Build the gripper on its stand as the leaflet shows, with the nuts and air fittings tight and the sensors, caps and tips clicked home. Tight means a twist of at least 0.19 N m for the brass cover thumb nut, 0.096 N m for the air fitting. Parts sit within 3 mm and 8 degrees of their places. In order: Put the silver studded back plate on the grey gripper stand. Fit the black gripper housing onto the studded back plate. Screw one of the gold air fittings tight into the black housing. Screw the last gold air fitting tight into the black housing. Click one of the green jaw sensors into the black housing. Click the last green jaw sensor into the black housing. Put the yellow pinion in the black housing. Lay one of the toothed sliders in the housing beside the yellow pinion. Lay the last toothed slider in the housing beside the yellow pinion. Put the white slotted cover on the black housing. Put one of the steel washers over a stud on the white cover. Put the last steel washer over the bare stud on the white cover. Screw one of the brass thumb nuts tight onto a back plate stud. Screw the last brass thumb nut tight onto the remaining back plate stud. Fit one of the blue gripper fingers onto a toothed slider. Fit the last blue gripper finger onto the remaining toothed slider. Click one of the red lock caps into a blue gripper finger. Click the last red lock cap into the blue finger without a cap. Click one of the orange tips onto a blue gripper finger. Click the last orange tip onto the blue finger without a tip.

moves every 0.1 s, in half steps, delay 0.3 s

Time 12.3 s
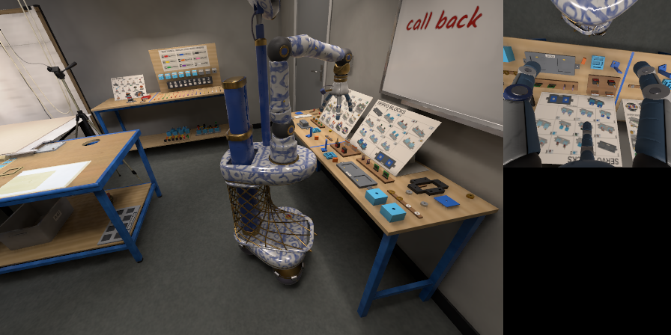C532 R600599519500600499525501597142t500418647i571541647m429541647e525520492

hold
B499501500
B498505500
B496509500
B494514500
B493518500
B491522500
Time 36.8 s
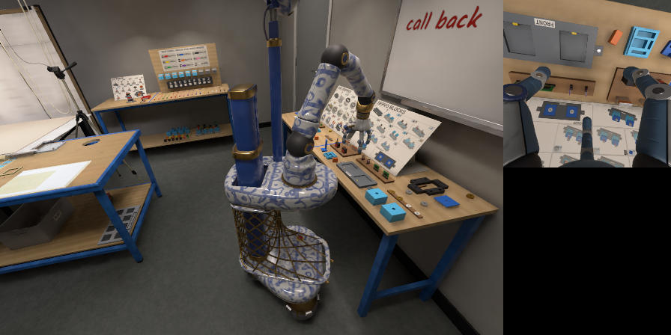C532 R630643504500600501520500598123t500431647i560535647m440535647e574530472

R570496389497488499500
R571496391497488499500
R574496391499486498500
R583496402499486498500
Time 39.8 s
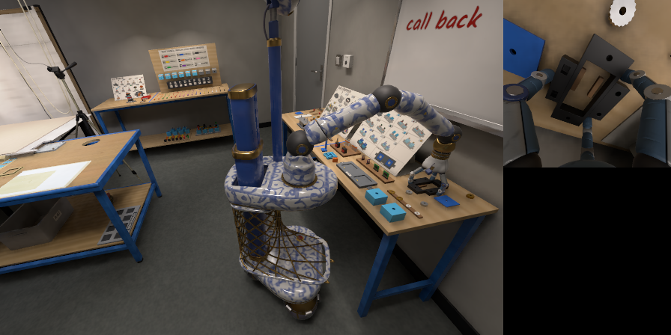C532 R685670446500600500485500599106t500439647i552531647m447531647e615565448

Rt500516499i482489498
Rt500518499i484488498m517489497
R500498500m516488497
hold
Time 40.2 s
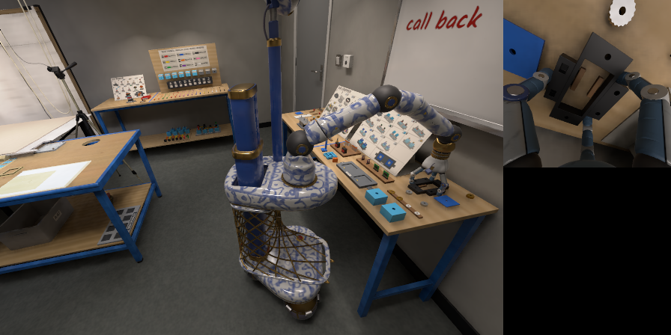C532 R685670446500600500485500599098t500437648i546528647m453528648e615565448

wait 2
R498480501
R494458499500502500500
R479440496500510500500i485487498m515487498
R460430492500518500500
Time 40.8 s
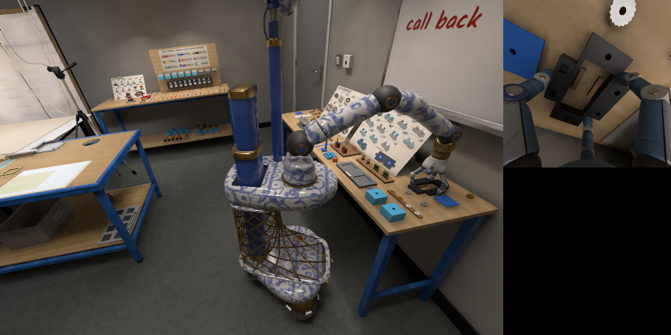C532 R685670446500600500485500599097t500438647i546528647m454528647e615565448

R429434487500534500500
R401446481501548502500
R387452476501554502500
R385456477499556503500
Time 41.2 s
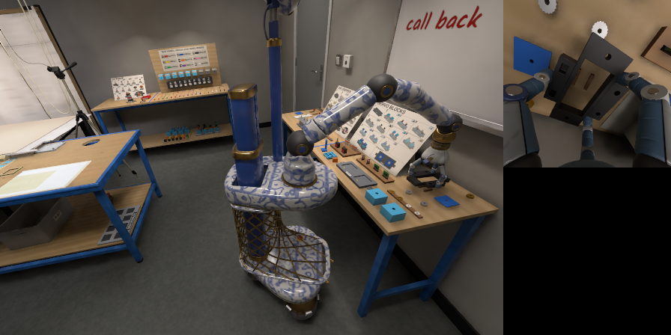C532 R679656445501600500496500600097t500438647i546528647m454528647e609555448

R390460478499552503500t500517500i485486498m514486498e416440512
R404466481500546504500e424452509
R431474486500534504500e444468504
R457484491499522503500
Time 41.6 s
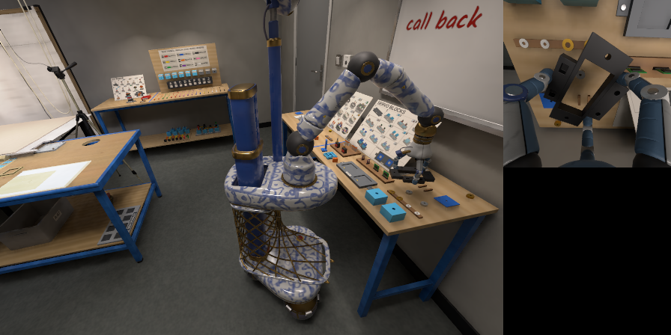C532 R655646440501600500536500593097t500438647i546528647m454528647e591537449

R478492495
R493496500501502502500
Ri487486498
hold
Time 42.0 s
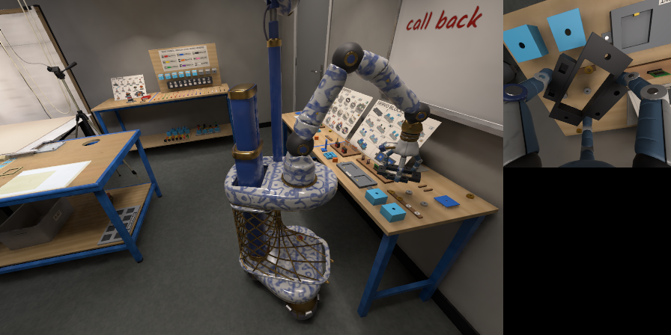C532 R641641438501600500556500583097t500437647i545527647m454527647e577529450

hold
B500501500
B499503500
B498505500
Rm513486498 B497508500
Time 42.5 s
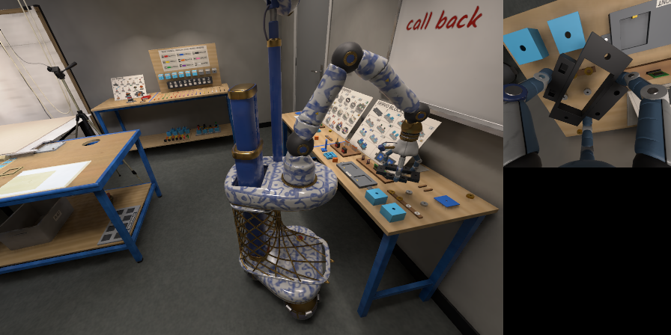C532 R641641438500600500556500583097t500437647i546527647m454527647e577529450

B496510500
B495512500
B494515500
B493517500
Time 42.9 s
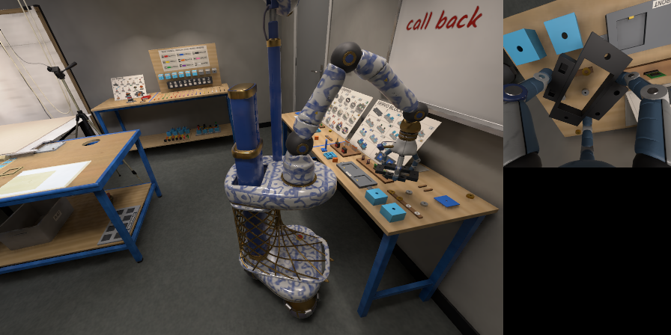C532 R641641440500600500556500583097t500437647i546527647m454527647e577529453

B492519501
Ri488486498m512486498 B491521501
B491523500
B490525500
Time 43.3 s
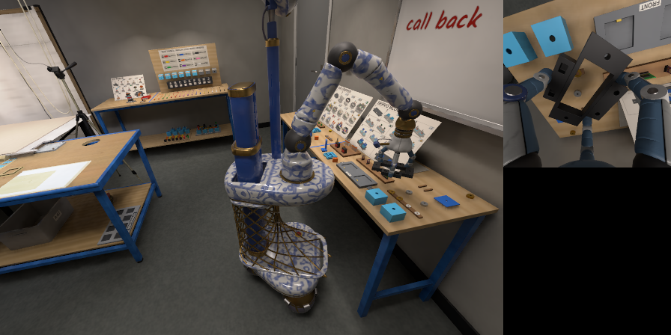C532 R640641447500600500556500583097t500437647i546527647m454527647e576529459

B489527500
B488529500
B488530501
B487532501
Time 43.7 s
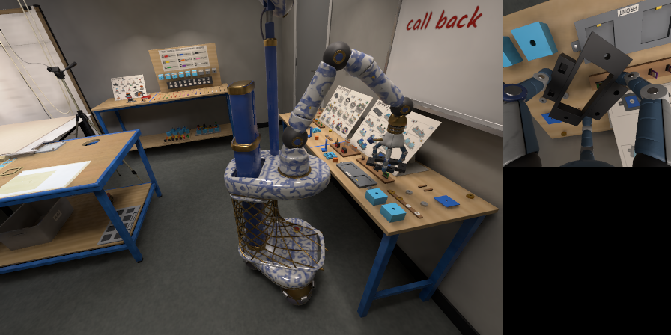C532 R639641458500600500556500583097t500437647i546526647m454526647e574529470

Ri489486498 B486534500
B486536500
B486537500
B485538500
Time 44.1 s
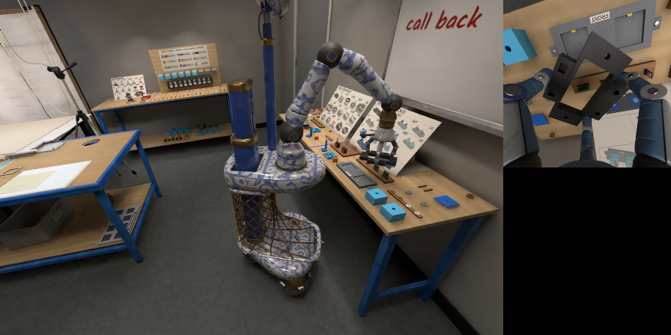C532 R637641473500600500556500583097t500437647i546526647m454526647e572529485

B484540501
B483541501
R500500500 B483542500
B483543500
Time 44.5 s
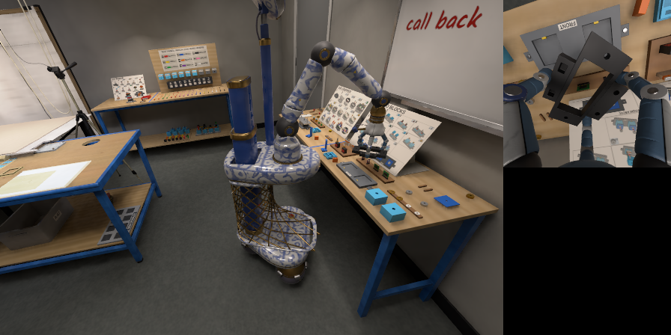C532 R635641490500600500556500583097t500437646i546526647m454526647e570529502

B482544501
Ri490486498m511486498 B481545501
B481546500
B482546500
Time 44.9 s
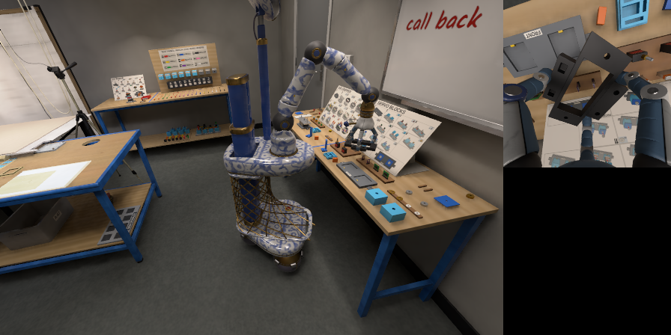C532 R632641510500600500555500583097t500437646i546526647m454526647e568529522

B482546501
B481547501
B481547501
B481547500
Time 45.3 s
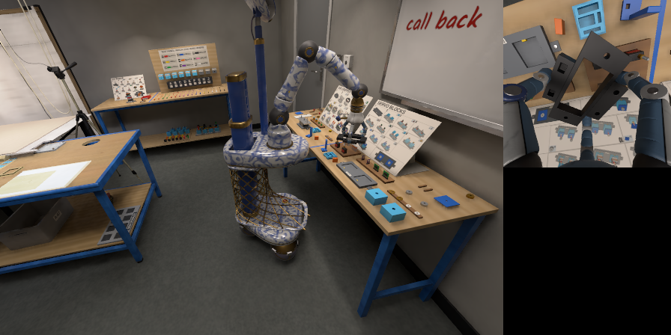C532 R629641532500600500555500583097t500436646i546526647m454526647e565529543

B481547500
B481548501
B481547501
B481546500
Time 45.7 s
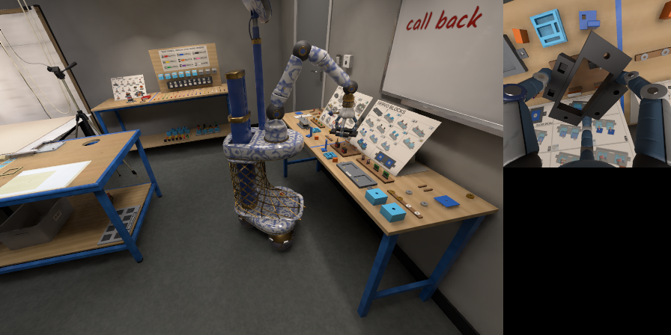C532 R626641554500600500555500583097t500436646i546526647m454526647e562529566

B481546500
B482546501
B482545501
B482545500
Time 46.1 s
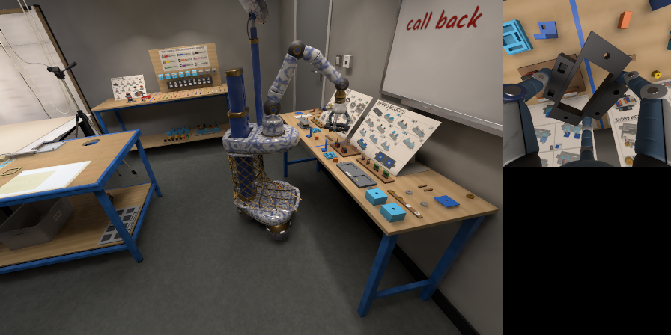C532 R623641577500600500555500583097t500436646i546526647m454526647e559529588

B483544500
B483542501
B483541501
B484540500
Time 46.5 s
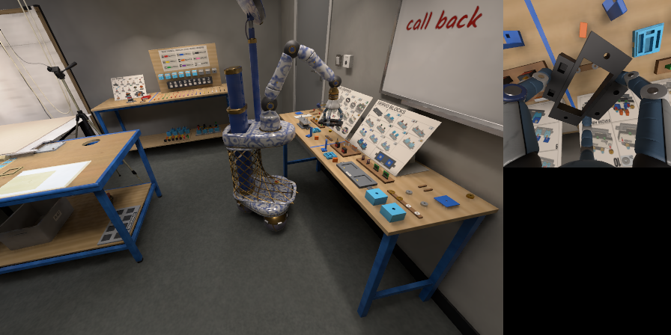C532 R620641598500600500555500584097t500436646i546526647m454526647e556529610

B484539500
B485538501
B485536501
B486534500
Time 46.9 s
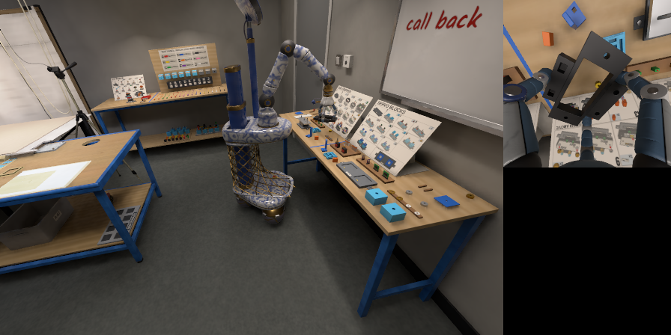C532 R618641618500600500555500584097t500436646i546526647m454526647e553529629

B487533500
B488532500
B488530500
B488528501
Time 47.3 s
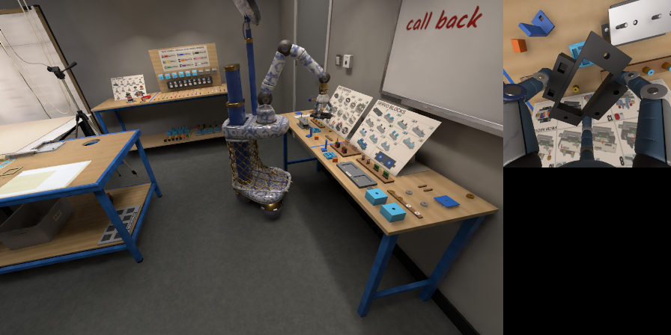C532 R615641635500600500555500584097t500436646i546526647m454526647e551529646

B489526501
R500498500 B491524500
B492521500
B492519500
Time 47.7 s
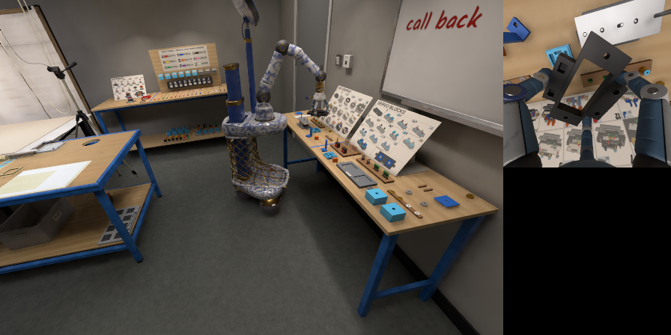C532 R613641650500600500555500584097t500436646i546526647m454526647e549529661

B493518500
B494516500
B494513500
B495511500
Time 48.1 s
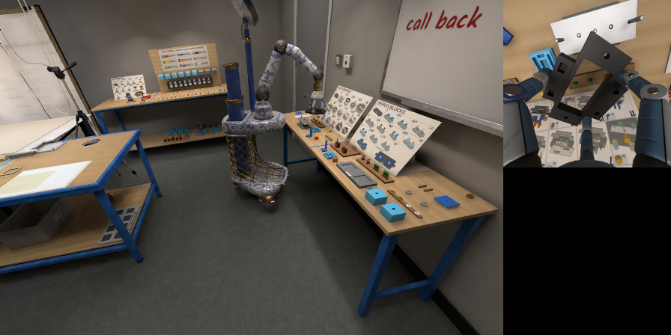C532 R612641660500600500555500584097t500436646i546526647m454526647e547529671

B497509500
B498506500
B498504500
hold
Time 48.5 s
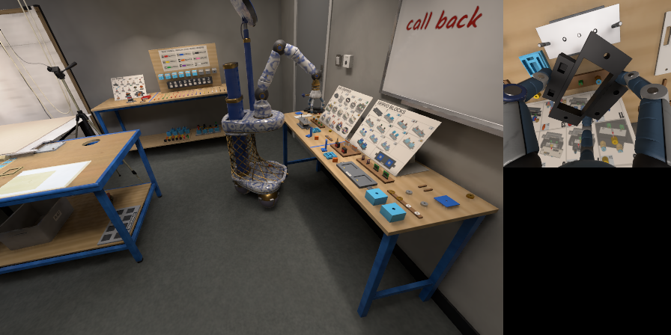C532 R611641667500600500555500584097t500436646i546526647m454526647e546529678

hold
hold
hold
hold
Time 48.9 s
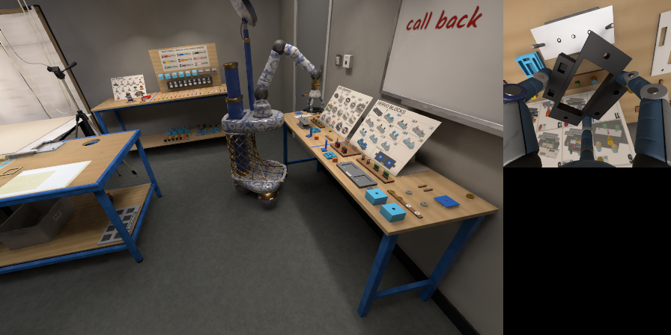C532 R611641669500600500555500584097t500436646i546526647m454526647e546529680

hold
R490500495500514500500
R477504489500530500500
R459508478500552500500
R443512472501570502500
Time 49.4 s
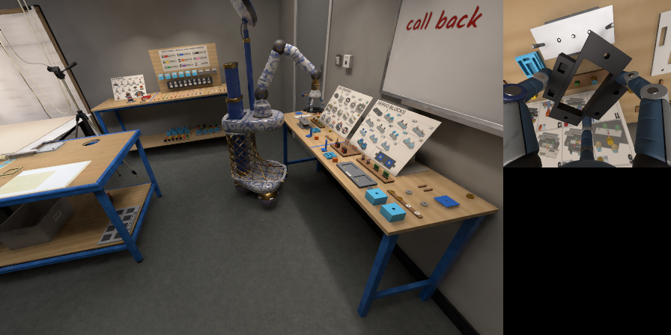C532 R611641669500600500555500584097t500436646i546526647m454526647e546529680

R437512470501578502500
R440512471499574503500
R456508478499556503500
R473504486500536500500
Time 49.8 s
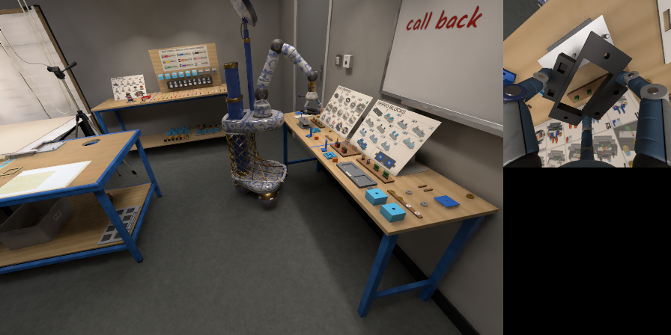C532 R602643665500600500582500558097t500436646i546526647m454526647e542527679

R486502492500516500500
R496500498498504501500
hold
R500498500
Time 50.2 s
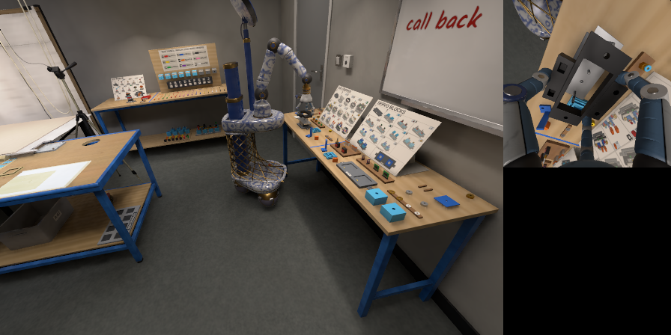C532 R592645660500600500598500517097t500436646i546526647m454526647e537525679

hold
hold
hold
R504502510
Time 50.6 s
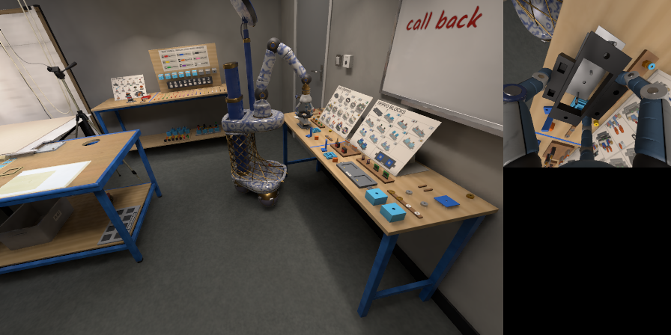C532 R591645660500600500599500516097t500436646i546526647m454526647e537525679

R505506520
R506508522500498500500
R505508516501498497500
R504506510
R501504502
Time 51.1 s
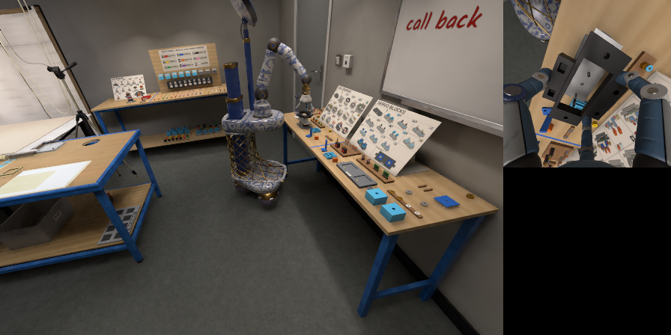C532 R592646662500600499599500516097t500436646i546526647m454526647e537525680

R502504499
R501506497
R500506500
R500504500
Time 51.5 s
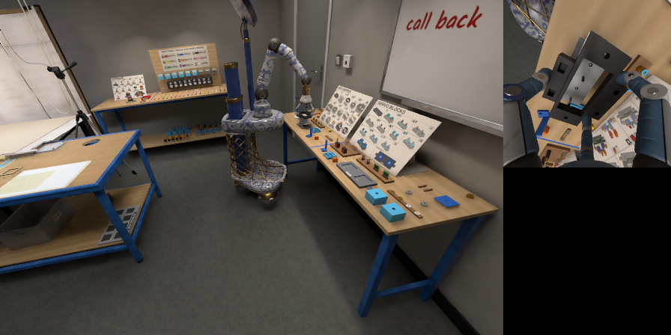C532 R593648664501600500599499517097t500436646i546525647m454526647e538525680

R500502500
hold
hold
hold
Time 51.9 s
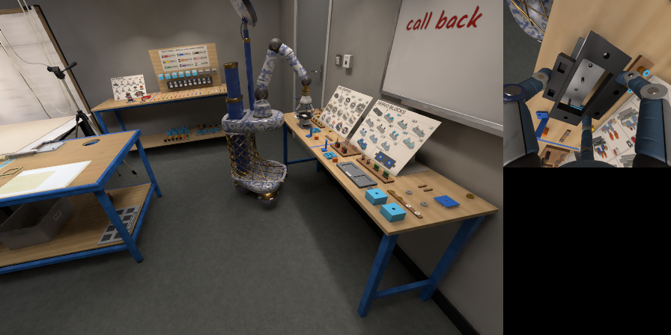C532 R593649664501600500599499517097t500436646i546525647m454526647e540526680

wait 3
R499508498
R499518498
R500522500
R500522500
R500522500
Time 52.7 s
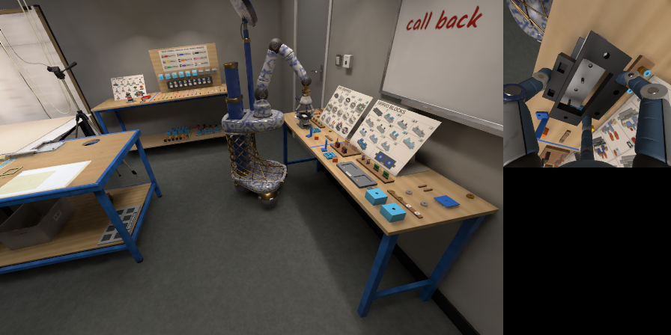C532 R593650664501600500599499517097t500436646i546525647m454526647e540526680

R500520500
R500514500
R500508500
hold
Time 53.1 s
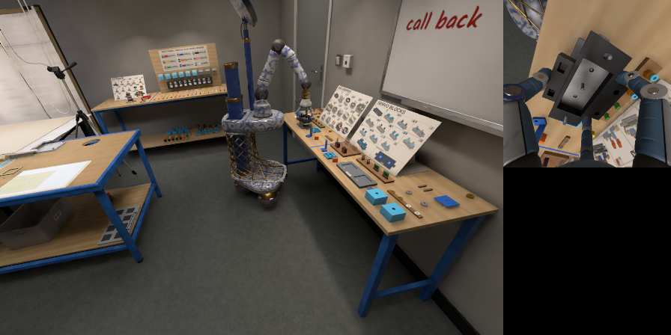C532 R593656664501600500599499517097t500436646i546525647m454526647e545528680

hold
R500502500500500500500
hold
hold
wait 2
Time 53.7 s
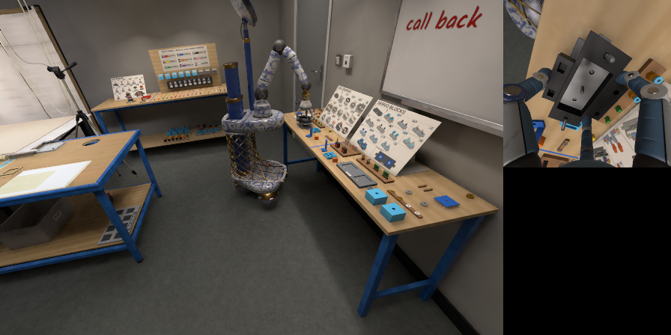C532 R593657664501600500599500517099t500435646i547526647m454526647e546529680

Rt500510501i495494500m505493500
Rt500501500i500500501m500500501
Rt500499500i501500500m499500500
Rt500499500i501500500m499501500
Rt500498500i502501500m498501500
R499500498t500498500i503501500m497501500
Rt500494500i510506500m489506500
Rt500493500i515509499m487507500
Rt500497500i511507499
Rt500502500i504503499
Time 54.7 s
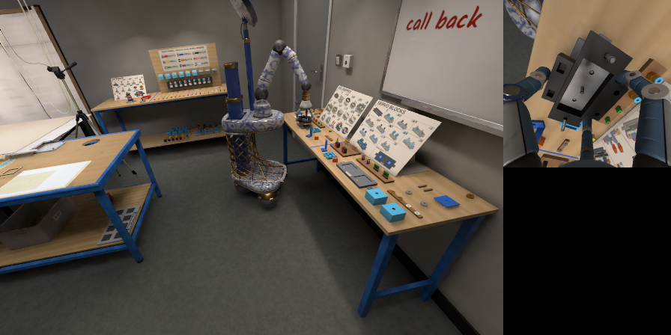C532 R593658664501600500599499517104t500432646i549527647m452528647e547529680

hold
Ri499500500
hold
R500496500
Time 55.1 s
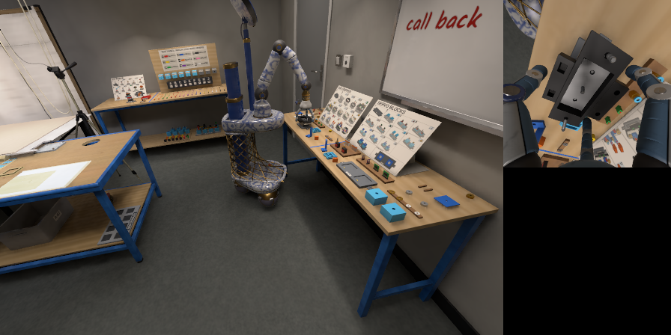C532 R593658664501600500599499517124t500430646i561535646m439535647e546529680

R500480500
R500462500
R498440501
R498426501
R497424502500494500500
R498436508499482503500t500503500i497498500m502499499
